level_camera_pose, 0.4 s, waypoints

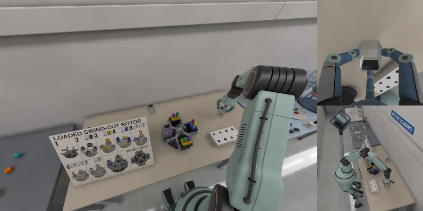R 473 602 514, 0 100 1, 40 1 -92, 54, tips 0 -35 146, 31 18 146, -30 18 146. Base. Camera 683, 0 73 69, 100 0 0
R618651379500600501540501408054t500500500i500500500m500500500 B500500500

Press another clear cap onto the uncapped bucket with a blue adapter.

R588631361500600500576500435039t500505499i494496498m507496499
